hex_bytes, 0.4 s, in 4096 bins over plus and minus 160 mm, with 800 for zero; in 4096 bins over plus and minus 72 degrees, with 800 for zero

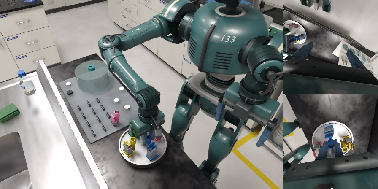R 5 685 502, -1 100 0, -84 -1 -55, 21. L 248 472 374, 0 100 0, 68 0 -73, 110. Base. Camera 797, -2 67 74, 100 3 0

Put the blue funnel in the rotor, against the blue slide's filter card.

801800880800800800FFF800800800800800800000800800800
